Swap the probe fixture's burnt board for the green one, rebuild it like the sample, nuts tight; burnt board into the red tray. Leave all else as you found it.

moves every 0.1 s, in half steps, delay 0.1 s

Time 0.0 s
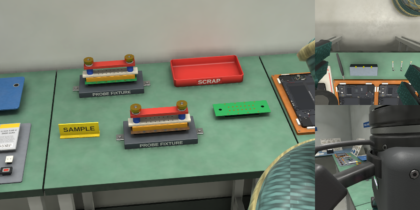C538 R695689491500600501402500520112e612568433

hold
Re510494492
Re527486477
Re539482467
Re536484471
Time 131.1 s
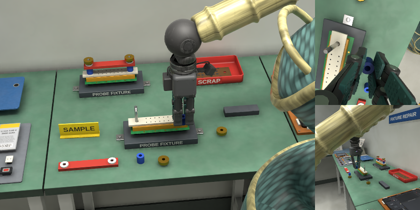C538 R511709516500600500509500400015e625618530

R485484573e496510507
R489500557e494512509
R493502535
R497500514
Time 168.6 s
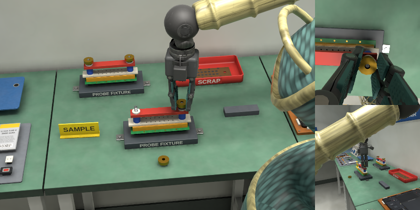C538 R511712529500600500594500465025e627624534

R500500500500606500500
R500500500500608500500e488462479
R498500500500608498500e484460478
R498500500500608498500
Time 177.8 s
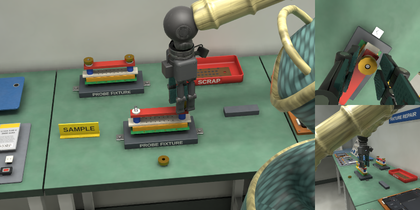C538 R511713529500600500553500415037e626621532

R500500498500392500500
R500502500500396500500e511536518
R500500500500396500500
R500500500498396500500e509534516
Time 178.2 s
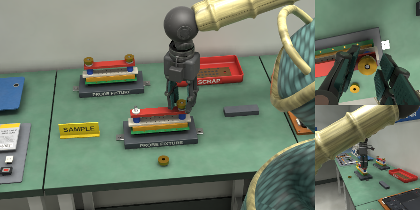C538 R511713529500600501598500479037e628628535

R500500500500396500500
R498500500500398500500e505530513
R498500498500396500500
R498500500500396500500e506528511
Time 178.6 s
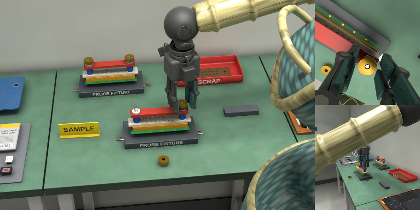C538 R511713529500600500584500554037e629635538

R500500500500404500500
R500500498498440500500
R500500498500478500500
hold
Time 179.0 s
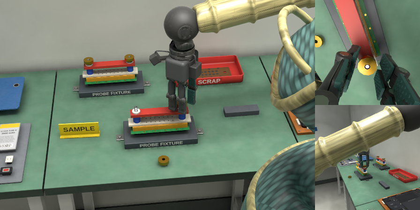C538 R511713529500600500551500586037e630638539

hold
R498500500500544500484e498492498
R498500500500588500500
R498498500500604500500e496476491
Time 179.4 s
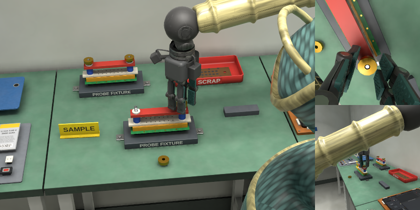C538 R511713529500600500576500566025e629635539

R500498498500604500500
R500498498500604500500e496474489
R500498498500604500494
R500498498500604500500e495470487
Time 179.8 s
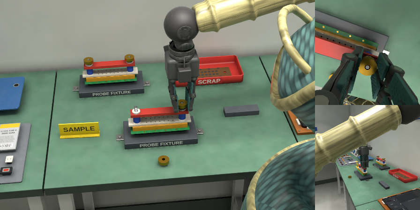C538 R511713529500600500600500493025e628630536

R500498498500604500500
R500498498500604500500e493468484
R500498498500604500500
R500498498500606500500e490464480
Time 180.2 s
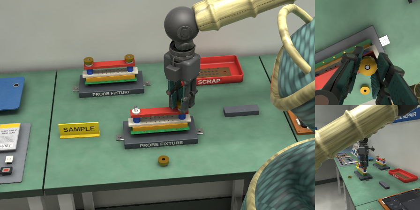C538 R511713529500600500566500425025e627623533

R500498498500608500500
R500498498500610500500e486460477
R500498500500610498500
R500498500500610498500e481458474
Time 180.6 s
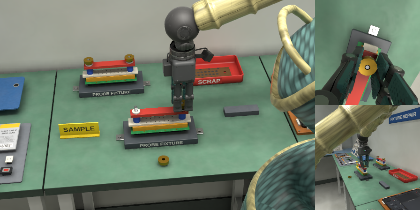C538 R511713529500600500491500400025e624614528

R500498500500610498500
R500498500500610500500e478452467
R500498500500612500500
R500498500500614498500e469446459
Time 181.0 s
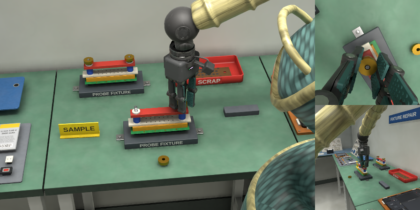C538 R511713529499600500420500440025e619603521

R500498500500616498500
R500498500500618498500e461442449
R500498500500618498500
R500498500500618498500e447440436
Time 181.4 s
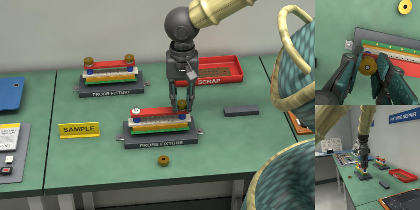C538 R511713529499600499403499523025e611592510

R500498500500620498500e442442431
R500498500500620498500e437444428
R502496500501602496512e442454435
R502496500503520496500
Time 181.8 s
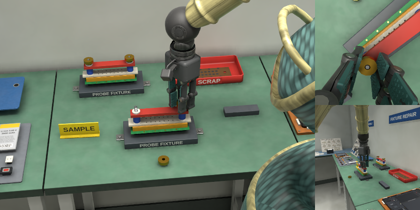C538 R511713529499600499453500588028e599581496

R500498498502430498500e535528540
R502502500500388500500
R502502502498380500500e561558571
R496500497500380500500e556562568
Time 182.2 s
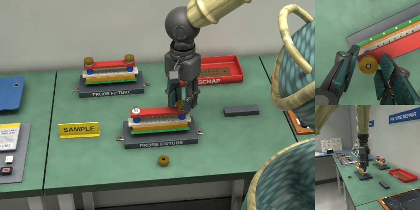C538 R511713529500600500408500539037e608589507

R496500497500382500500
R500500500500382500500e542560555
R500500500500384500500
R500500500500386500500e534558546
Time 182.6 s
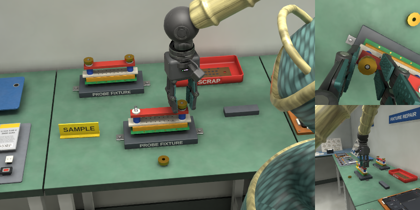C538 R511713529500600500411500454037e618601519

R498500500500388500500
R498500500498390500500e523552537
R498500498500390500500
R500502498500392500500e518548530
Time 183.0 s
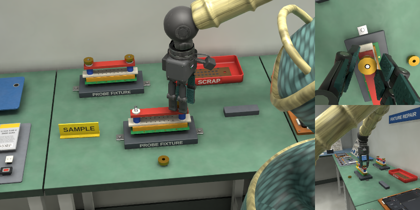C538 R511713529500600500475500403037e623612527

R500500500500392500500
R500500502500392500500e516542524
R498500500500390500500
R498500498500392500500e510540520
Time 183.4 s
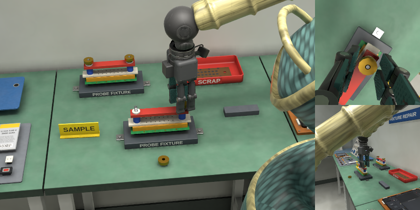C538 R511713529500600501554500416037e626621532

R500500498500394500500
R500502500500396500500e509536518
R500500498500396500500
R498500500498396500500e507532516
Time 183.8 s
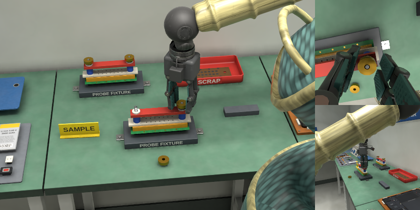C538 R511713529500600500598500478037e628629536

R500500500500396500500
R500500500500396500500e505530513
R500498498500396500500
R498500500500396500500e504530511
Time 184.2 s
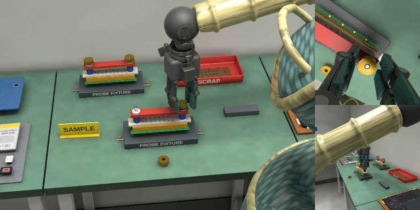C538 R511713529500600500584500554037e629635539

R498500500500404500500
R500500498500440500500
R500498498500478500500
R498500498500496500500
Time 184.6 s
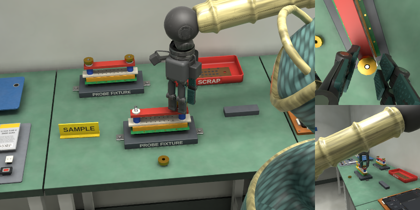C538 R511713529500600500551500586037e630638540

R498500500
hold
R500498500500508500484
R500500500500544500500e498494498
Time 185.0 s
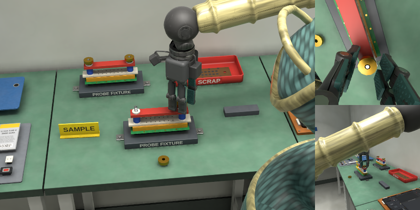C538 R511713529500600500553500585035e630638540

R500500500500582500500
R500500498500600500500e498478491
R500500500500604500500
R500500500500606500494e494472489
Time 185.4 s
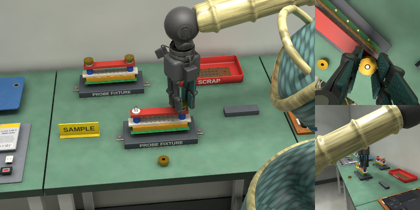C538 R511713529500600500594500533025e629634538

R500500500500606498500
R500500500500604498500e492472488
R500500500500604498500
R500500500500604500500e491468484
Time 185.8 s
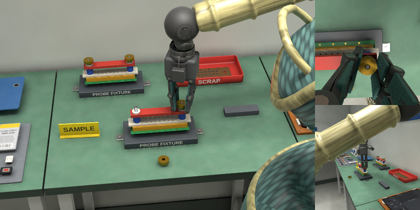C538 R511713529500600500590500456025e628627535

R500500500500606500500
R500500500500608498500e489464482
R500500500500608498500
R500500500500608498500e488462479
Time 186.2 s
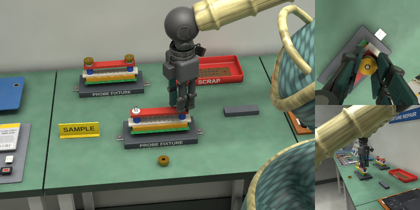C538 R511713529500600500531500405025e626619531

R500500500500610498500
R500500500500608500500e483456474
R500500500500608500500e481458474
R500500500500610498500
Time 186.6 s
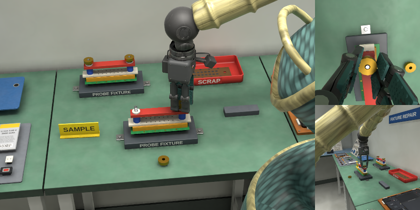C538 R511713529499600500452500412025e622610526

R500500500500610498500e474452466
R500500500500610498500
R500500500500614498500e468446457
R500500500500616498500
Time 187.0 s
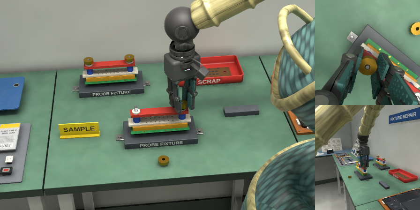C538 R511713529499600500403499477025e616599517

R500500498500618498500e456440444
R500500498500618498500e451440441
R500500498500618498500e444442436
R502500498500620498500e436444430
